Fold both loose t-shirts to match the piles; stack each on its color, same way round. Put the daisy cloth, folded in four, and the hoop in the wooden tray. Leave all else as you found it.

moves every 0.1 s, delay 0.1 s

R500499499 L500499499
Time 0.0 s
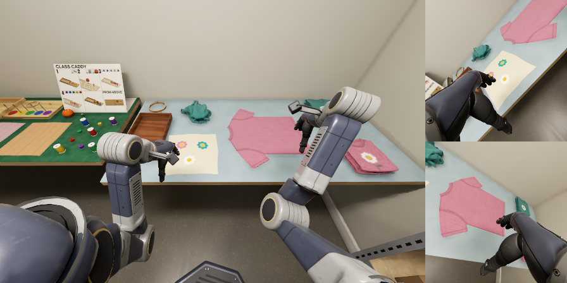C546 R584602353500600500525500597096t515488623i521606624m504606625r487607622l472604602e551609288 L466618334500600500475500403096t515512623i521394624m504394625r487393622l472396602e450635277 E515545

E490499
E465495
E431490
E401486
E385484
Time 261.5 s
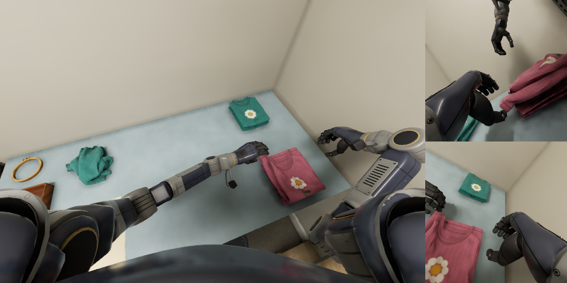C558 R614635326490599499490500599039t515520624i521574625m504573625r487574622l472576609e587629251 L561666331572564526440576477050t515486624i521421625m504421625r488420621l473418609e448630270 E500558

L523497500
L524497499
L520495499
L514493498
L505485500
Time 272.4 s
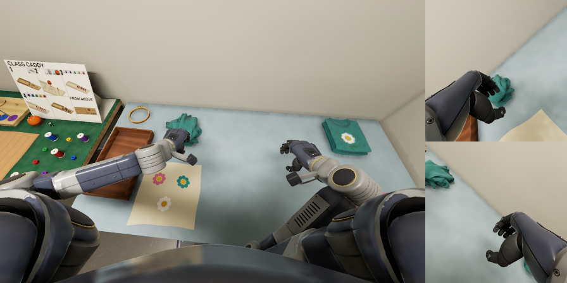C558 R572630310498598518490482598044t515517624i521576625m504576625r487576622l472578609e535630234 L476644334505598520477520405035t515478624i521428626m504428626r488427621l473425609e393597270 E500558

R506500497 L489519522
R506500498 L489522521
R505499498 L490523520
R505499497 L491524519e504503504
R505500497 L492523517e505504505
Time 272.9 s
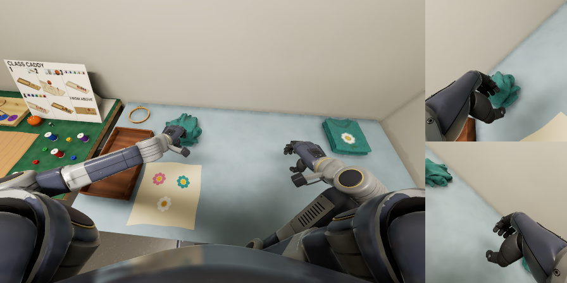C558 R574630310499598517491482598044t515517624i521576625m504576625r487576622l472578609e536631236 L469656346505598519475520405035t515478624i521428626m504428626r488427621l473425609e393596271 E500558

R504500497 L494521514e506506504
R504500498 L495518511
R503499498 L497514508
R502500498 L498510505
L499505502
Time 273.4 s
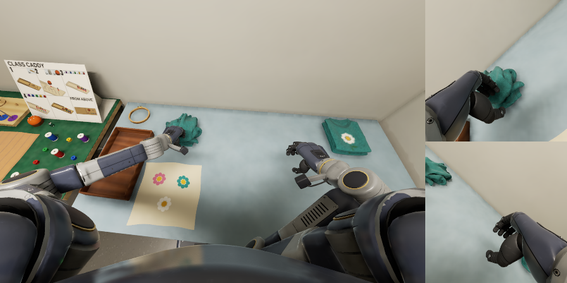C558 R576630309499598517491483598044t515517624i521576625m504576625r487576622l472578609e537631236 L466667354505598520475520405035t515478624i521428626m504428626r488427621l473425609e396599273 E500558

R501500499
hold
hold
L501500497
L501502494501499500500
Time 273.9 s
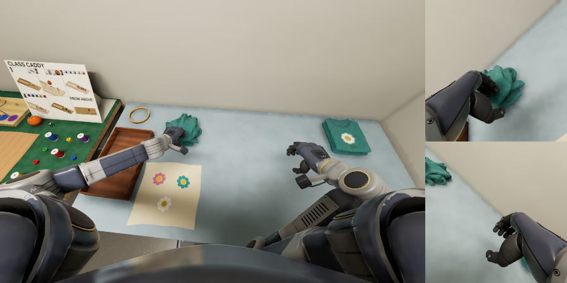C558 R577630309499598517491482598044t515517624i521576625m504576625r487576622l472578609e537631236 L466669354505598520475521405035t515478624i521428626m504428626r488427621l473425609e397600273 E500558

L501505490502498500500
L502506488502497499500
L503508488502496499500
L503510490502496500500
L503511493502497500500
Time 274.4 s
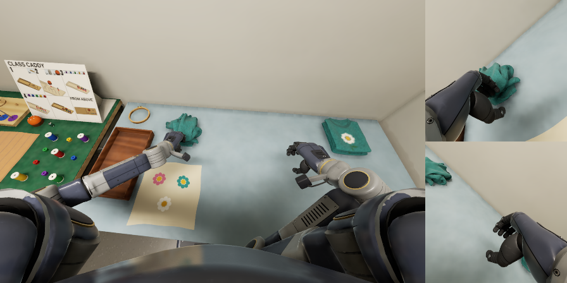C558 R577630309499598517491482598044t515517624i521576625m504576625r487576622l472578609e537631237 L466672349505597523480524405035t515478624i521428626m504428626r488427621l473425609e399607265 E500558

L503513495502497500500
L502514497
L502514499e507507498
L501510504e505503504
L502506508e504502508
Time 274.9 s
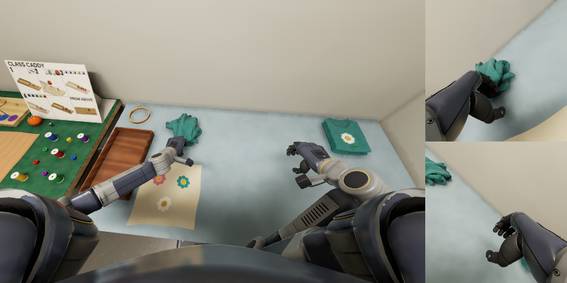C558 R577630309499598517491482598044t515517624i521576625m504576625r487576622l472578609e537631237 L467680348504597525484526405035t515478624i521428626m504428626r488427621l473425609e404615260 E500558

L502502512
L501502514
L501502514t501500500
L501501512
L500501509
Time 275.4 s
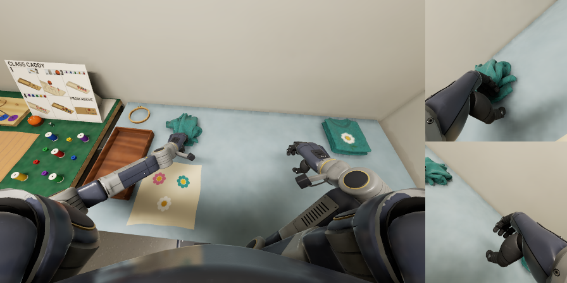C558 R577630309499598518491482598044t515517624i521576625m504576625r487576622l472578609e537631237 L468680355504597525484525405036t515479624i521428626m504428626r488427621l473425609e406614266 E500558

L500501506
L500501503
hold
hold
L499503501498500500500
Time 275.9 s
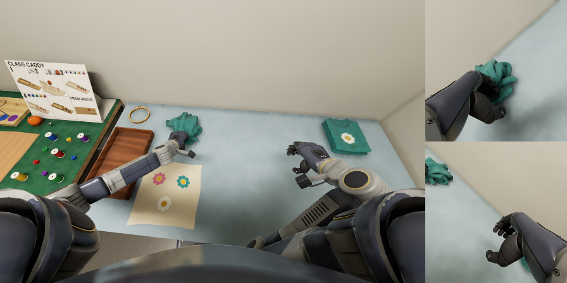C558 R577630309499598518491482598044t515517624i521576625m504576625r487576622l472578609e537631237 L468680358504597525484525405036t515479624i521428626m504428626r488427621l473425609e407614268 E500558

L499504501495500501500
L500504501493500502500
L500505501492500502500
L500505501492500502500t499501501
L500505501493500502500
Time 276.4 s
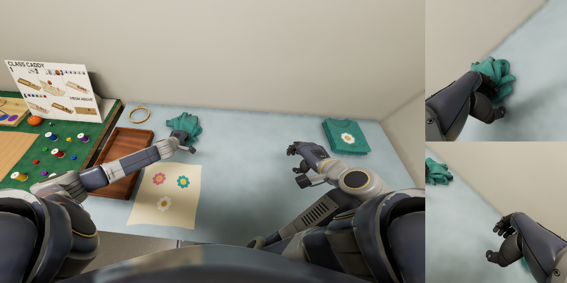C558 R577630309499598518491482598044t515517624i521576625m504576625r487576622l472578609e537631237 L468681358503599514483514402035t515478624i521428626m504428626r488427621l473425609e405609276 E500558

L499505500496500501500
L499504499
Lm500500499e500499501
Lt499502500
hold
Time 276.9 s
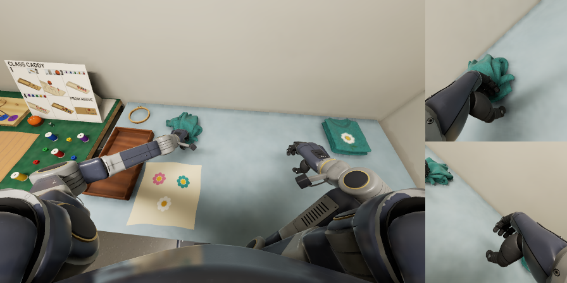C558 R577630309499598518491482598044t515517624i521576625m504576625r487576622l472578609e537631237 L468681358502600508483509402034t515477625i521428626m504428625r488427621l473425609e405605282 E500558

Lt499503500
Lt499497500i500505500m500503500r500504500l500504500
L499504500t500496500i500506500m500504501
L500504501i500506500m500504501r500504500l500505500
L500504502t500495500i500506500m500505500r500504500l500505500
L500504503i500506500m500506500r500504500l500505500
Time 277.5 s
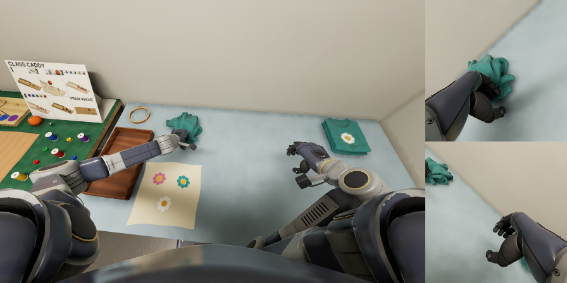C558 R577630309499598518491482598044t515517624i521576625m504576625r487576622l472578609e537631237 L469681359502600508483508402030t515478625i521435626m504432626r488431621l473430609e405604282 E500558

L499504503t500494500i500506500m500506500r500504500l500505500
L499504503t500493500i500506500m500505500r500504500l500505500
L500504503t500492500i500506500m500506500r499504500l500505500
L500504503t500491499i500507499m500506499r499504500l500505500
L500504503t500490499i500507500m500506500r500504500l500506500
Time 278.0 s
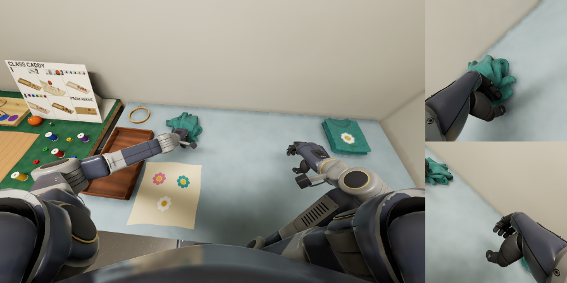C558 R577630309499598518491482598044t515517624i521576625m504576625r487576622l472578609e537631237 L469681360502600508483508402017t515475625i521444626m504441626r487438621l472439609e406604284 E500558

L500504503t500490499i500506499m500505500r500505500l500506500
L500504502i500505499m500505500r500505500l500506500
L499504502t500493500i500504499m500506500r500505500l500506500
Lt500493500m500505500r500505500l500506500
Lt500491499m500505499r500505500
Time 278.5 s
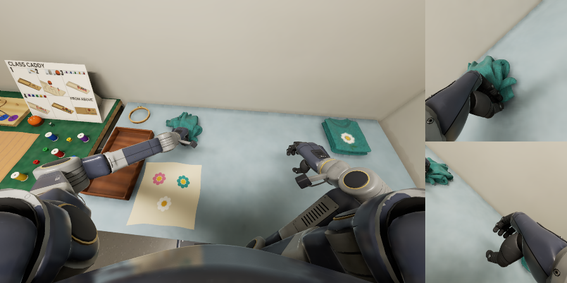C558 R577630309499598518491482598044t515517624i521576625m504576625r487576622l472578609e537631237 L469681361502600508483508402001t515467625i521452625m504450626r487445621l472448610e407604284 E500558

L499504500t500489499r500505500
Lt500489499m500502500r500505500
Li500501500
Lt502480493i499508497m501505498
Lt503468486i498515493m501508495
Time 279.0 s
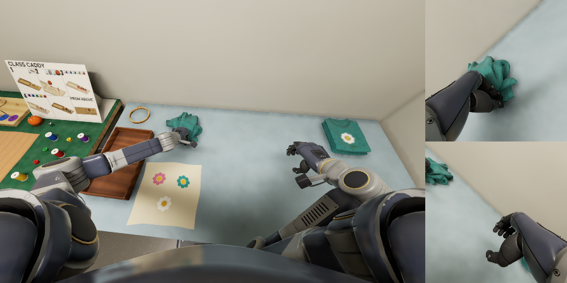C558 R577630309499598518491482598044t515517624i521576625m504576625r487576622l472578609e537631237 L469681361502600508483509402000t515464627i521451625m503452626r487453622l472451610e407604285 E500558

Lt505461480i498520490m501510494
Li497519491
Lt505472485
hold
hold
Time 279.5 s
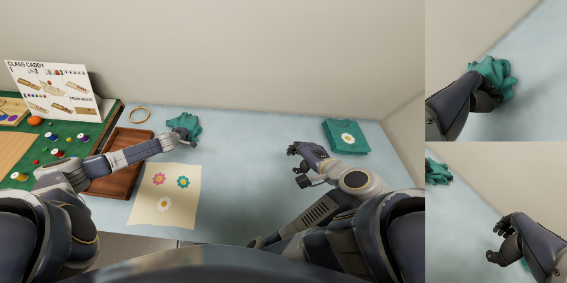C558 R577630309499598517491482598044t515517624i521576625m504576625r487576622l472578609e537631237 L469682361501600509483509402000t517454623i523450626m507456624r487453621l472451610e407604284 E500558

L501500497m498506497
L501497495
L502493492
L502489489
L503487488
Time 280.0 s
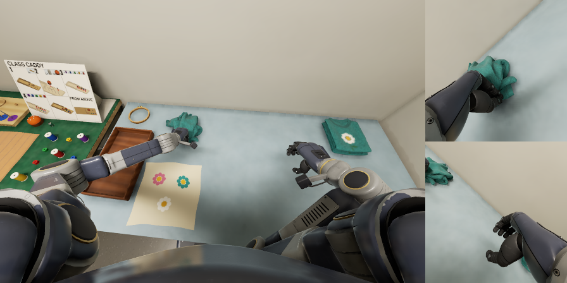C558 R577630309499598517491483598044t515517624i521576625m504576625r487576622l472578609e537631236 L469680359502600509483509402000t517455624i523450626m506457624r487453621l472451610e406604282 E500558

L503486487
L504487486
L505487486e495496497
L506487486t498503501i498500500m498493502r500496500l501496500
L506487486
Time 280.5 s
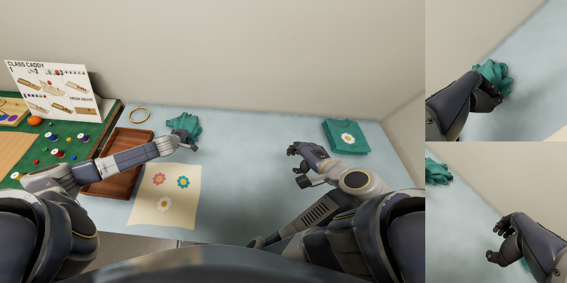C558 R577630309499598517491482598044t515517624i521576625m504576625r487576622l472578609e537631236 L471673352501600509483509402000t516455624i523450626m506457624r487453621l472451609e403603279 E500558

L506488485t499503501m498493502l500497500
L507488485t501490496i499509496m499498500
L508489486t502488495i499510496m500499500
L507491488t502485493i498512495m500501499
L506493490t503480490i497515493m500503498
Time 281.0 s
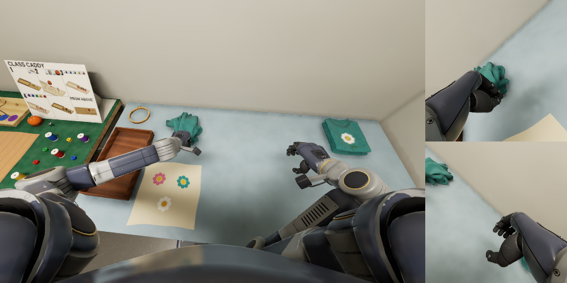C558 R577630309499598517491482598044t515517624i521576625m504576625r487576622l472578609e537631236 L475667345501600509483509402000t515452623i522448626m504453623r487449621l472447609e401603277 E500558

L505495492t504479490i498516493
L503497495t504479490
Lt504481491m501503499
Lt503487493i495510495m501502499
Lt502490495i495507497m501502499
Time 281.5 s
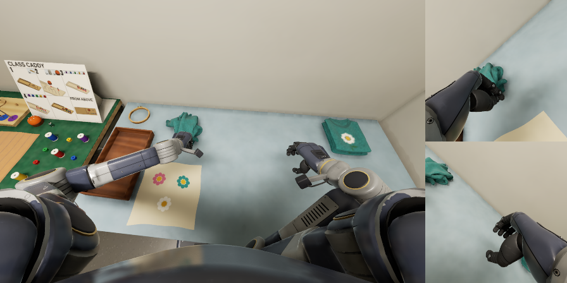C558 R577630309499598517491482598044t515517624i521576625m504576625r487576622l472578609e537631236 L476665342501600509483509402000t515447621i525453624m504452624r487449621l472447609e401604276 E500558

Lt503487493i496509496m501504498
Lt504483491i497514494m501506498
Lt503485492i497513494m501505498
Lt503488494i498512495m500504498
Lt503491495i498510495
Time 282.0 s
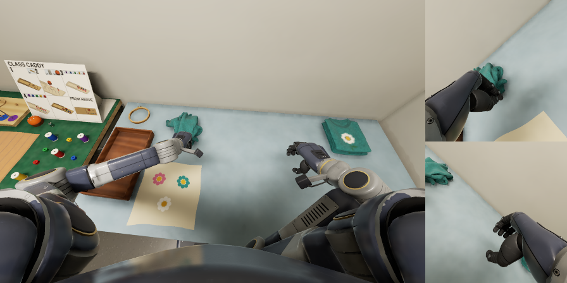C558 R577630309499598517491482598044t515517624i521576625m504576625r487576622l472578609e537631236 L476665342501600509483509402000t515446620i524451625m504452624r487449621l472447609e401604276 E500558

Li496509496
Lt503490495
Lt504487493i497512495m501504498
Lt504488494i498512495
Lt504489495i499512495
Lt504491496i499511495m501504498
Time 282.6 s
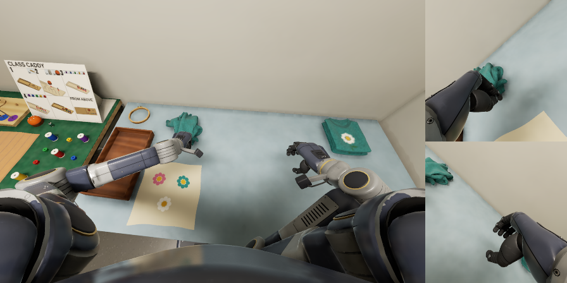C558 R577630309499598517491482598044t515517624i521576625m504576625r487576622l472578609e537631236 L476665342501600509483509402000t513446620i521451625m503451624r487449621l472447609e401604276 E500558

Lt503493496i497509496
hold
Lt503491495
Lt504488494i497511495m501504498
Lt504487494
hold
Lt504490495i498511495
Lt503493497i499509496m501504498
Li499510496
Lt504492496
Lt503493496i498509496m501503498
Lt503495497i498508496
Lt503492496i497510496m501504498
Lt504485492i497513494m501506497
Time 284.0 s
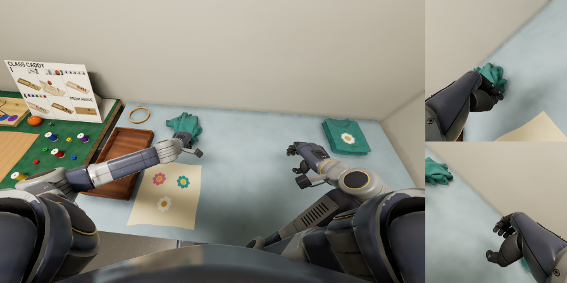C558 R577630309499598517491482598044t515517624i521576625m504576625r487576622l472578609e537631236 L476665342501600509483509402000t514445620i522451625m504451624r487449621l472447609e401604276 E500558

Lt504486493
Lt504491495i499511495m501505498
Lt504491496m501504498
hold
Lm501504498
Lt503493496i497508496
Lm501503498
Lt503492496i497509496m501504498
Lt504486492i497513494m501506497
Lt504485492
Lt504487493m501506497
Lt504488494i497512495
Lt503489494i497511495m501505497
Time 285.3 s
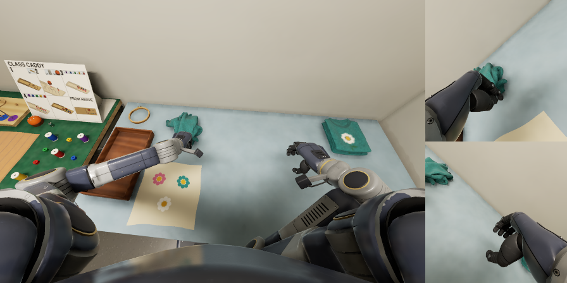C558 R577630309499598517491482598044t515517624i521576625m504576625r487576622l472578609e537631236 L476665342501600509483509402000t514444619i522452625m504451625r487449621l472447609e401604276 E500558

Lt503491495i498511495
Lt504492496m501505498
Lt504489494i499513494m501506497
Lt504488494
Lt504490495i499512495
E501500
Lt504492495i500511495m501505497 E512496
Lt504493497i499510496m501504498 E535487
Lt504491495i498511495m501505497 E566475
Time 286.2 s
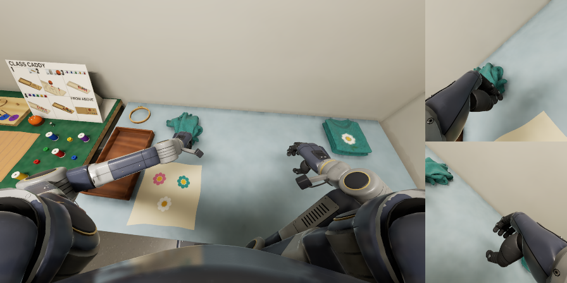C558 R577630308499598517492482598044t515517624i521576625m504576625r487576622l472578609e537631236 L478665343502600509482509402000t514444619i522451625m503451624r487449621l472447609e402604277 E501558

Lt504489494i497511495 E598463
Lt503491495i498510495 E625453
Lt504490495i498511495 E644447
Lt504489494 E652444
Lt504487493i497511495m502505497 E649444
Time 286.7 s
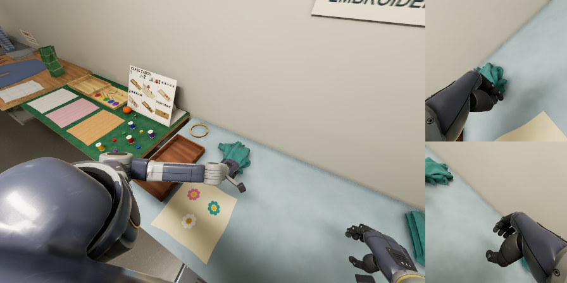C547 R605634260508598516542482589044t515517624i521576625m504576625r487576622l472578609e535635218 L536669340506600507436509424000t514444619i523453624m503452624r487449621l472447609e438608321 E531547

Lt504489494 E636449
Lt504488493 E613458
Lt504486492i497513494m500506497 E582469
Lt504485492 E548482
Lt504487493m501506497
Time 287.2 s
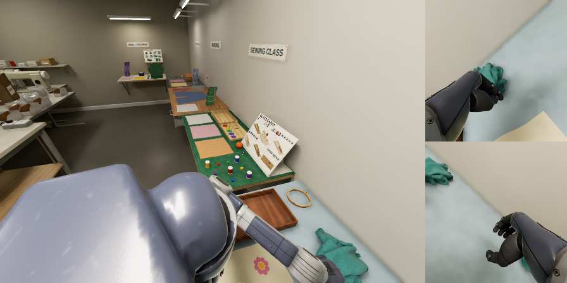C532 R601639188516598507589482542044t515517624i521576625m504576625r487576622l472578609e520640201 L599674293509600502402509483000t514443619i521451625m504451624r487449621l472447609e511613342 E571532

Lt505491496i501512495m502505498
Lt505492496i501511495
L499499499t504491495i499511495m501505497
Lt503493496i497508496
Lt503491495i497510495
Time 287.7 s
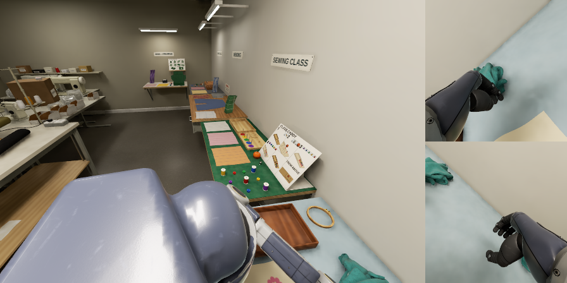C530 R598640180517598506592482534044t515517624i521576625m504576625r487576622l472578609e518641199 L604675286509600501401509491000t514443619i522452624m503451624r487449621l472447609e520614341 E575530

Lt504488494i497511495m501505497
Lt504486492i498512494m501506497
Lt505487493i499513494 E498499
Lt505489494i500512494m502506497 E485494
Lt506490495i500511495 E461483
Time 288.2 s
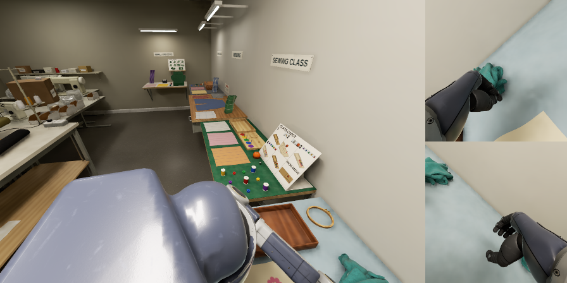C530 R598640181516598506592482535044t515517624i521576625m504576625r487576622l472578609e518641200 L603675286509600501401509490000t512443619i520452624m502451625r487449621l472447609e519614341 E575530

Lt505489494 E430469
Lt505487492i499513494 E398456
Lm502507496 E372444
Lt505486492i499513494m502507496 E354436
Lm501507496 E345432
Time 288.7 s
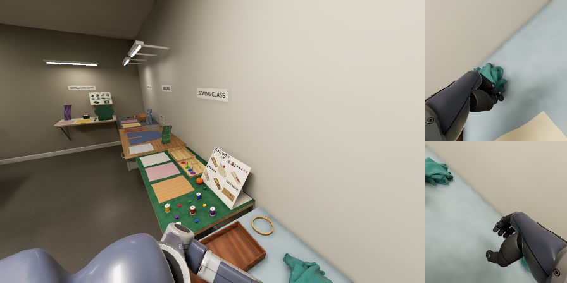C518 R610644228512598513566482573044t515517624i521576625m504576625r487576622l472578609e530645208 L567679324507600505416509446000t515442618i523454624m504451624r487449621l472447609e467618335 E548518

Lt504485491 E347433
Lt504487492 E358438
Lt505488493i498512494m501506497 E378447
E407459
E441474
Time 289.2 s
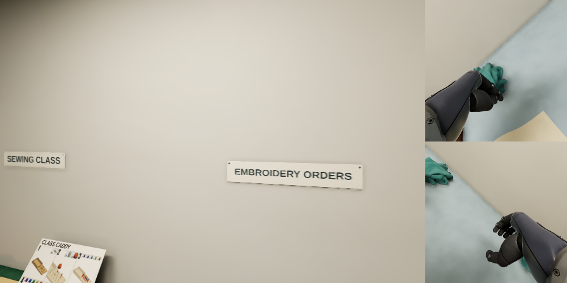C499 R581651302500598518496482598044t515517624i521576625m504576625r487576622l472578609e537652232 L483686341502600509478509403000t514442618i523454624m503451624r487449621l472447609e404625279 E504499

Lt504488493i496509495
Li496509496
Lt504487493m501506497
Lt503489494i495507497
Lt503493496i495506497m501504498
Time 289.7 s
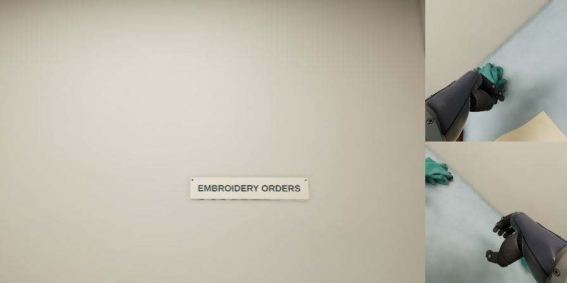C495 R569652313497598517482482597044t515517624i521576625m504576625r487576622l472578609e537654238 L466687337501600509492509401000t515441618i524455624m503452624r487449621l472447609e398626264 E495495

Lt503496498i497507497
Lt504495497i499509496
Lt504492496i499510495
Li498510495
Lt504490495i498510495m501505497 E489505
E465514
Lt504491495i497509496 E433527
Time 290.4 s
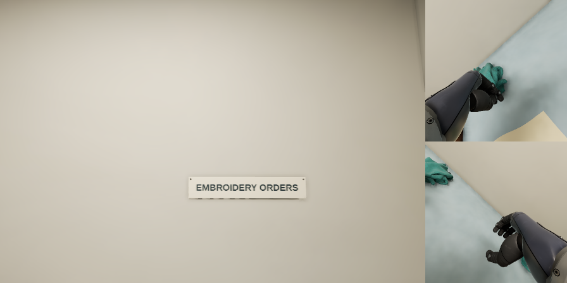C496 R567652315497598517479482596044t515517624i521576625m504576625r487576622l472578609e537653238 L464687336500600509495509401000t514441618i524455623m503452624r487449621l472447609e397626261 E494496

Lt503493496i495505498m501504498 E401539
Li496506497 E375550
Lt504495497i498509495 E357557
Lt504494497i499510495 E348561
Lt505490494i499511495m502506497 E351560
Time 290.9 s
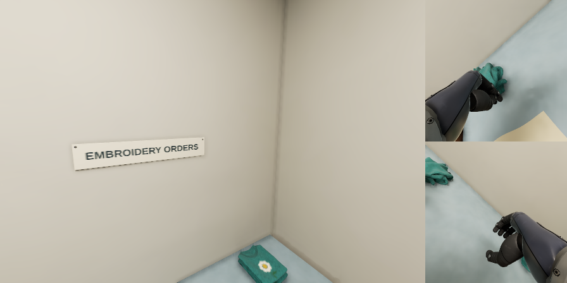C509 R510647333488598512429482568044t515517624i521576625m504576625r487576622l472578609e527649252 L412682293495600508551509415000t512441617i520454623m503451624r487449621l472447609e399621194 E460509

Lt506487493i499512495 E364555
Lt504489494i498510495 E387545
Lt503493496i496508496m500505497 E418533
Lt503495498m500505498 E452519
Lt505493496i500510495m501506497
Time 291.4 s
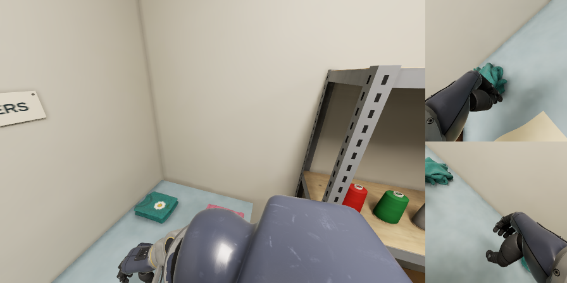C524 R447642314483598502402482512044t515517624i521576625m504576625r487576622l472578609e509643260 L393677224492600503592509462000t513439617i520454624m503451624r487449621l472447609e441616136 E423524

Lt505494496
Lt505496497i499508496m501505497
Lt505492496i499509496m502506497
Lt506488493i499511494m502507496
Lt505489494i499511495
